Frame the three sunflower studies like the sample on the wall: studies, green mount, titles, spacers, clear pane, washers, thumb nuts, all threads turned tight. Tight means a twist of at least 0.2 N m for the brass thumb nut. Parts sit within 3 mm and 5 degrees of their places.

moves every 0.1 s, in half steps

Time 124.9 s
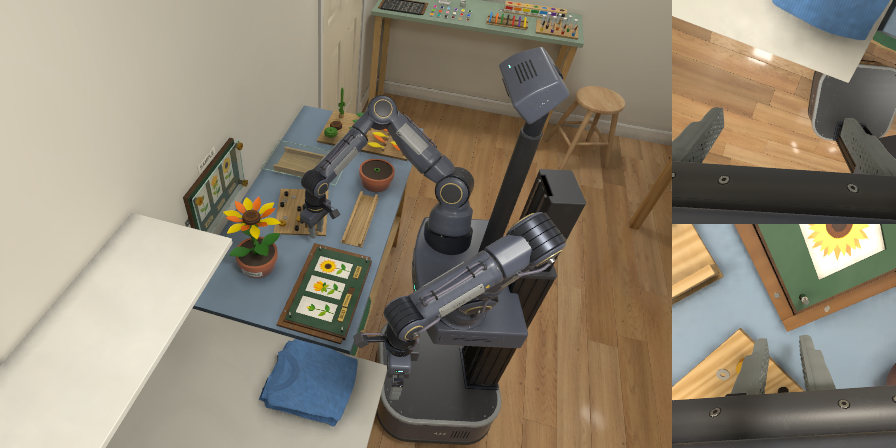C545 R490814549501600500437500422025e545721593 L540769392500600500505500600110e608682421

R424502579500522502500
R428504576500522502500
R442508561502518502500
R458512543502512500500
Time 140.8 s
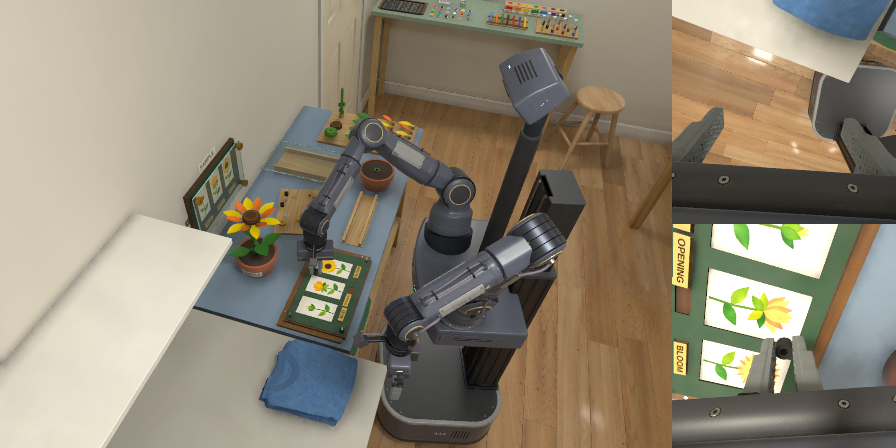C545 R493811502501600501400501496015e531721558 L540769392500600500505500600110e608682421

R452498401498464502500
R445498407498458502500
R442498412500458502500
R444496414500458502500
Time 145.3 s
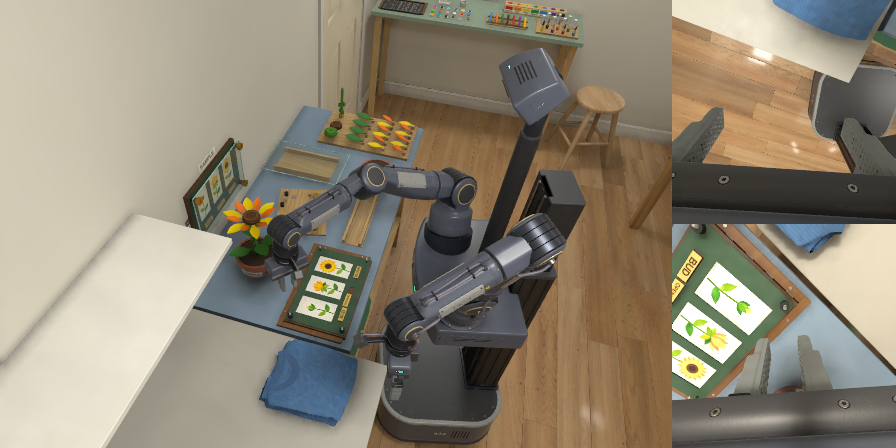C545 R474786468500600500413500451025e531730522 L540769392500600500505500600110e608682421

R528388522
R528392532
R512410548
R487446571500502500500
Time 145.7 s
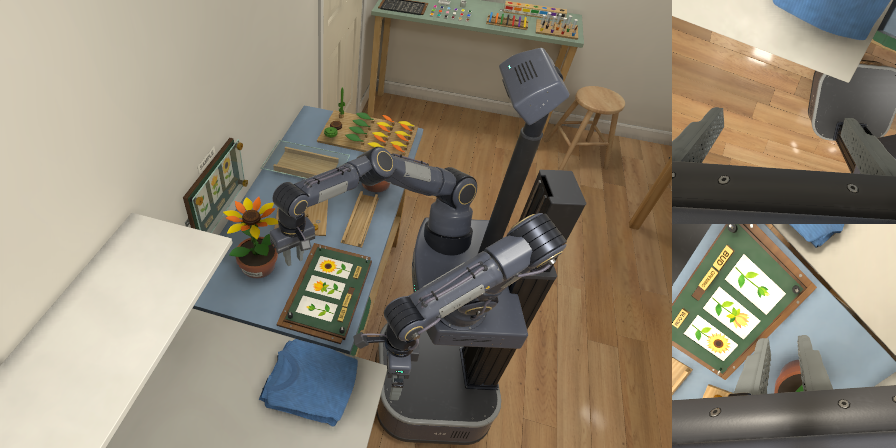C545 R478761475500600500413500451025e535719526 L540769392500600500505500600110e608682421

R467478589
R459494600500502500500e485502557
R467498603500502500500e486500567
R478498610500504500500
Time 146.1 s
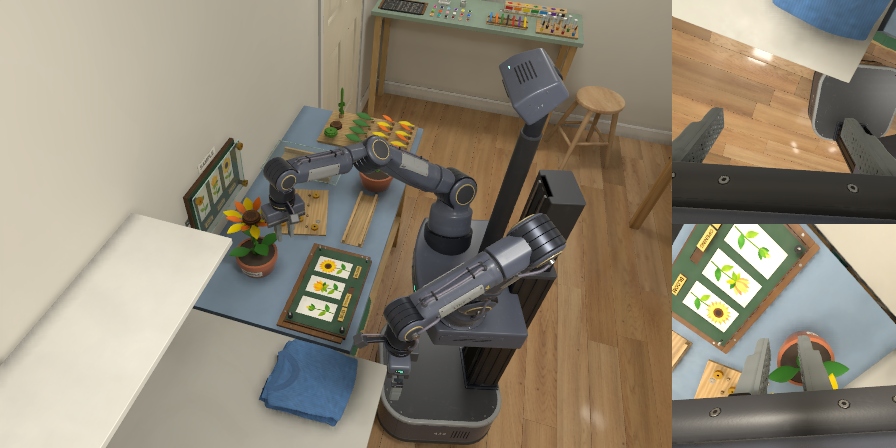C545 R471758494500600500412500452025e533718538 L540769392500600500505500600110e608682421

R488500613
R489500618500502500500
R490500616500502500500
R490500614500504500500
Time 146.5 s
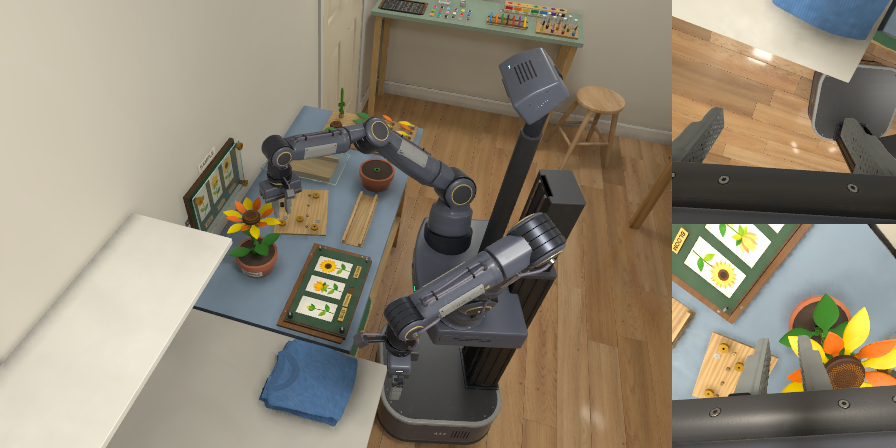C545 R468759518500600500411500454025e535715556 L540769392500600500505500600110e608682421

R490500616
R490500614500502500500
R490498612500502500500
R490500614500504500500e506512549
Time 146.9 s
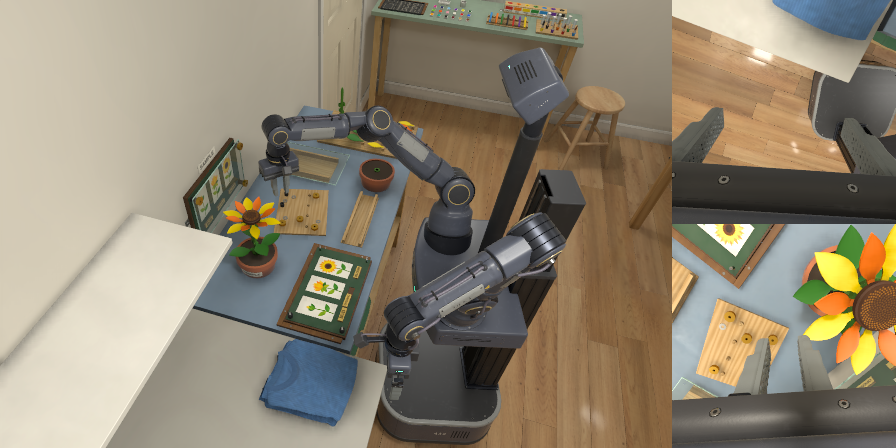C545 R465759542500600500411500455025e538714569 L540769392500600500505500600110e608682421

R490498614
R489500618500504500500
R488500615
R490500612502502500500
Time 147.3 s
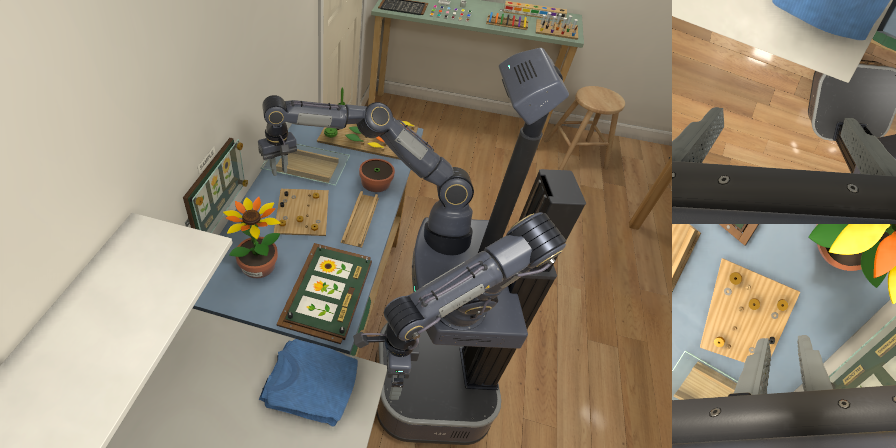C545 R462759566500600499409500458025e538717577 L540769392500600500505500600110e608682421

R493512606502502500500
R496534600
R496566584500502500500
R492588562
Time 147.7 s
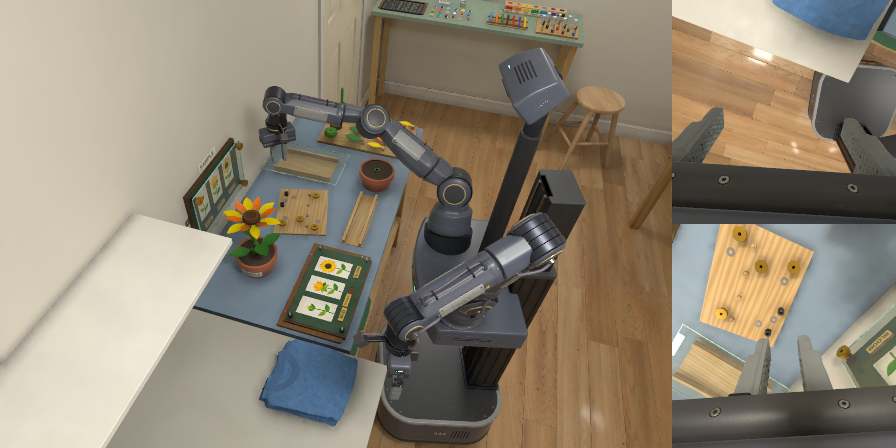C545 R461766586500600500409500459025e538723583 L540769392500600500505500600110e608682421

R493602541500502500500
R497608528e501540538
R500610520e503540537
R501610512e498542530
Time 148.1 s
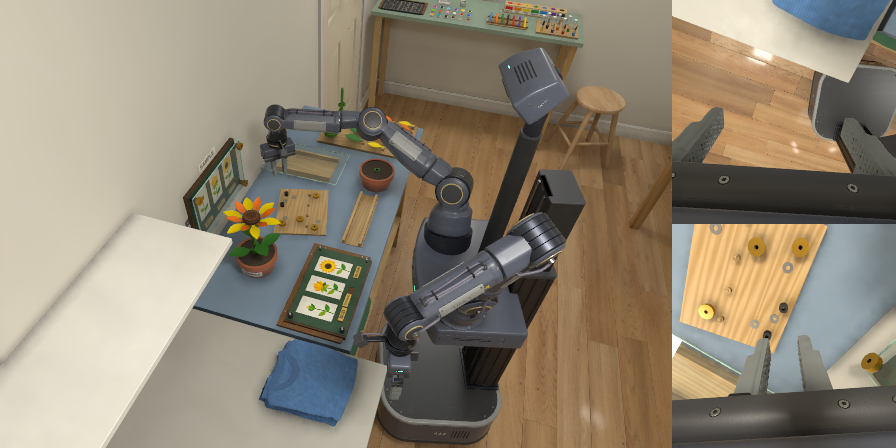C545 R459788593501600500409500460025e538730591 L540769392500600500505500600110e608682421

R501612508
R501610506
R501592504
R502570500
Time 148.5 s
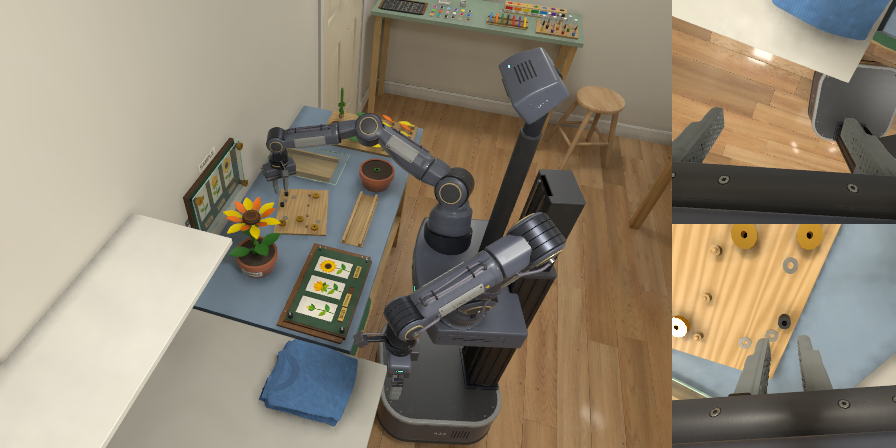C545 R459811595501600500409501460025e537739594 L540769392500600500505500600110e608682421

R500542500
R502518500
hold
hold
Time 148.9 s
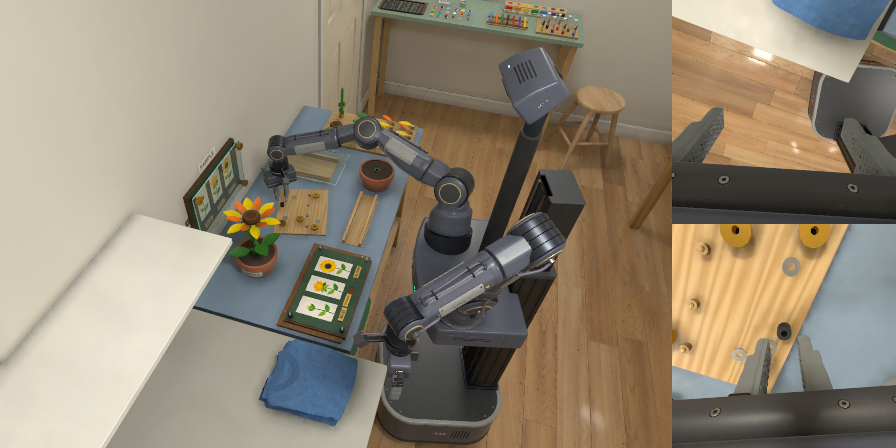C545 R459817595500600500409500460025e536742595 L540769392500600500505500600110e608682421

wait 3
R500498498
R500498496
hold
hold
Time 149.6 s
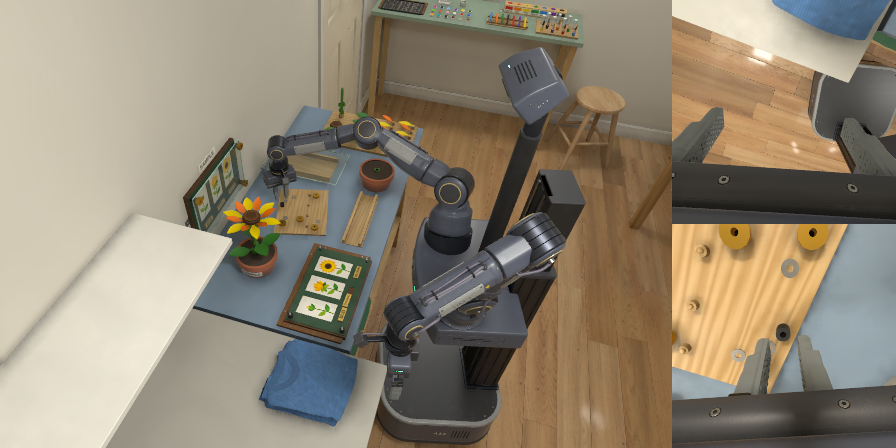C545 R459817594500600500408500460025e536742594 L540769392500600500505500600110e608682421

hold
R502520500
R504542500
R504546500
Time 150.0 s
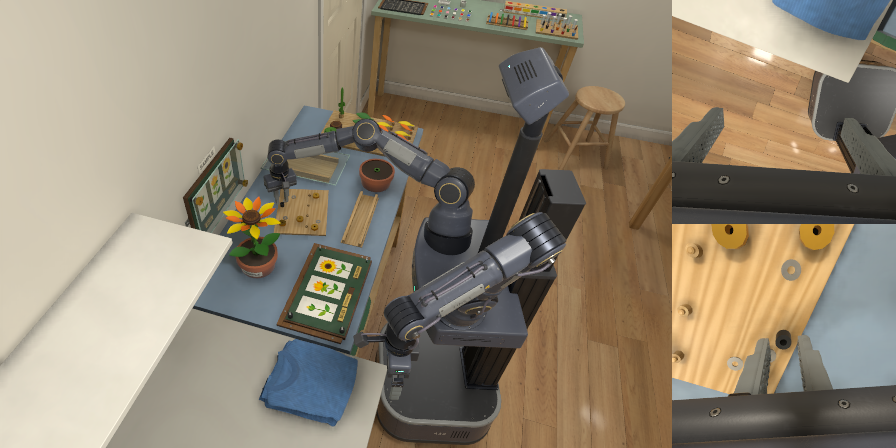C545 R459823594501600500409501460025e535744595 L540769392500600500505500600110e608682421

R502532500
R502518500
hold
hold
R500496500500500500492
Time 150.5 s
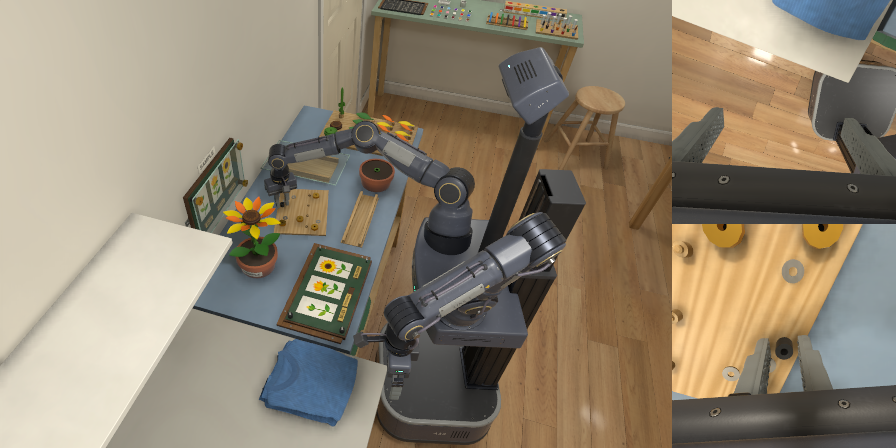C545 R460826594500600500408500460025e535746595 L540769392500600500505500600110e608682421

hold
R502498498
R504500500500500502492
R502498500
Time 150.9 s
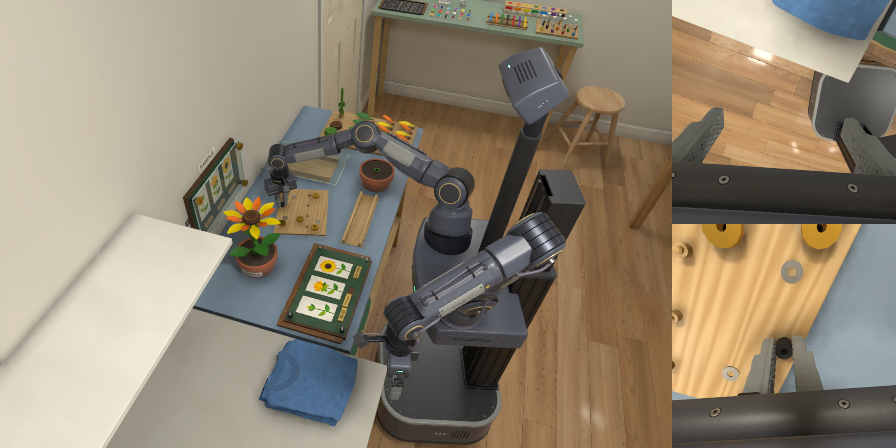C545 R459826594500600500409500460015e535746595 L540769392500600500505500600110e608682421

R502498500500500500494
hold
R502498500500500500494
hold
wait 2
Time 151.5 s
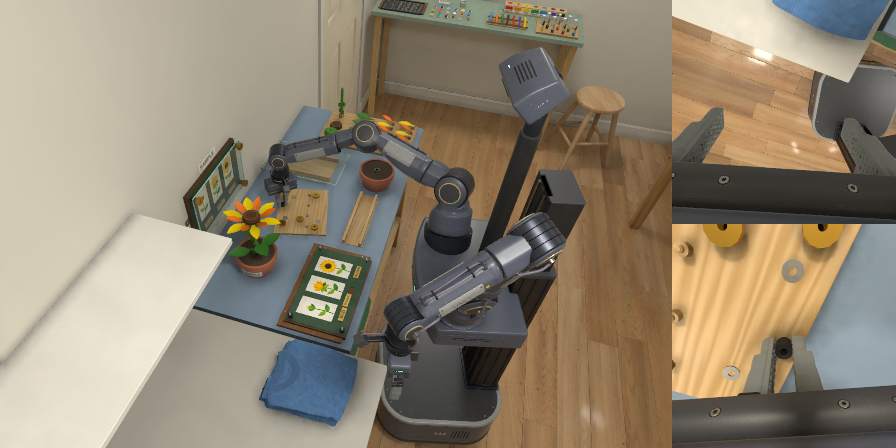C545 R459826594500600500409500460015e535746595 L540769392500600500505500600110e608682421

R500476500
R504454497
R520436482
R539436465e532440518
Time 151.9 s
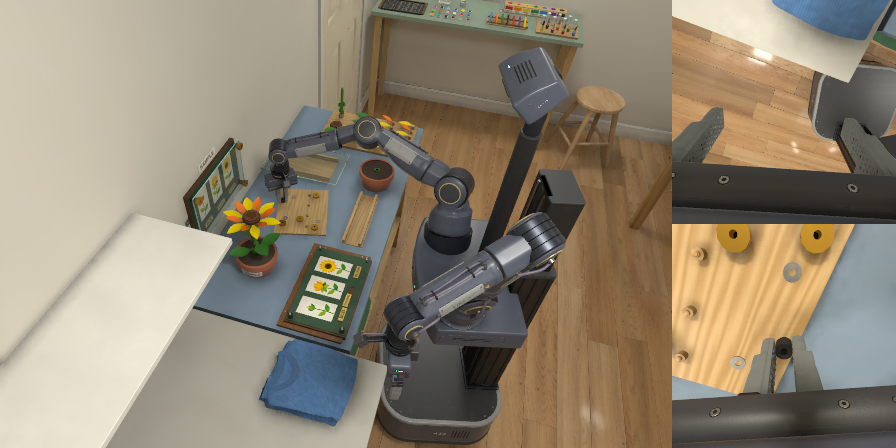C545 R461818593500600500409500460015e537740596 L540769392500600500505500600110e608682421

R561454447e541436523
R577478431e544438520
R586494424e543442513
R584496424e535448506
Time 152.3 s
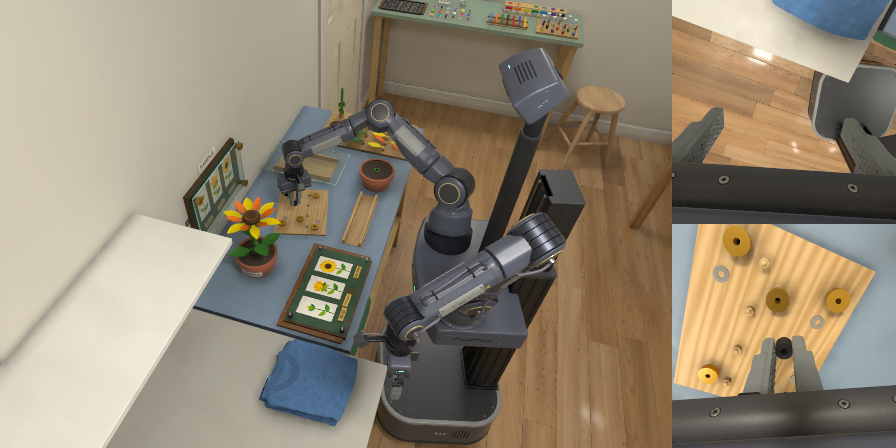C545 R475812580500600500409500460015e546727600 L540769392500600500505500600110e608682421

R584496422e530452500
R586498422e527456495
R586498424e523460491
R584498424e520464486
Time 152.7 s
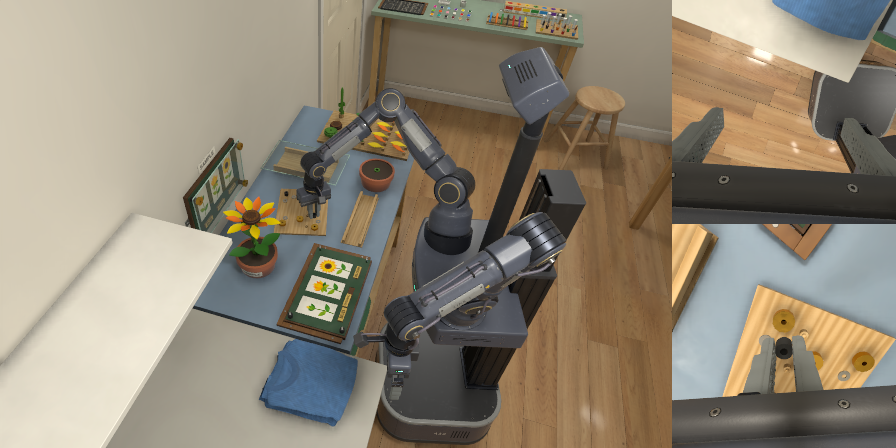C545 R492812564500600500408500460015e553717599 L540769392500600500505500600110e608682421

R584496422
R584496424
R584496424
R584498424
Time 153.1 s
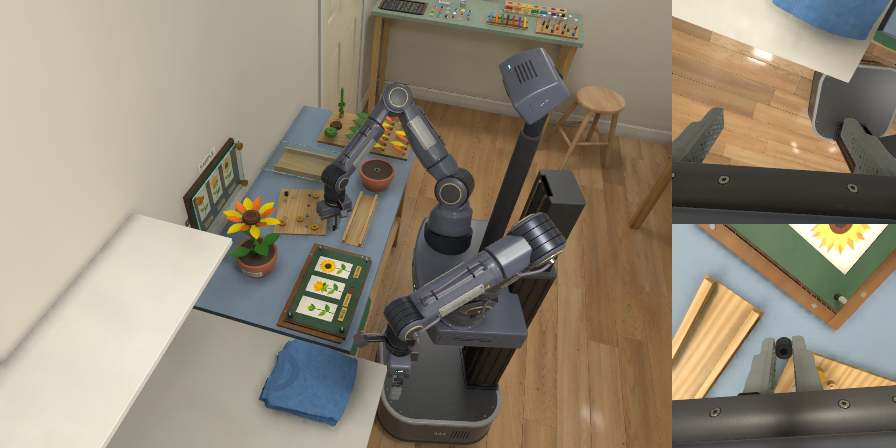C545 R510811548500600500409500460015e556709594 L540769392500600500505500600110e608682421

R584498424
R584498426
R582498428e490484467
R577498431e486490466
